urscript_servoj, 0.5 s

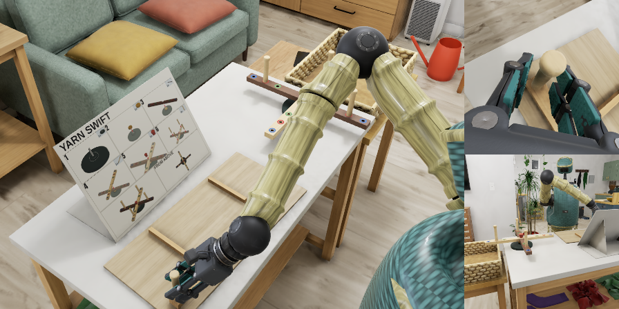R joints 116 1 72 124 54 44 85, 470 344 73, 32 61 -73, 88 -47 -1, 35. Torso joints 493. Base. Camera -99 581 1051, 61 -41 -68, -55 -83 1
servoj([2.0328, 0.0228, 1.2481, 2.1594, 0.9404, 0.7699, 1.4773])
rq_move(175)
set_torso([0.493])
set_base([0.000, 0.000, 0.0000])

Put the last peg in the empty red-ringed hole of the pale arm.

servoj([2.0156, 0.0175, 1.2389, 2.1593, 0.9152, 0.7771, 1.4887])
set_base([0.000, 0.000, 0.0001])
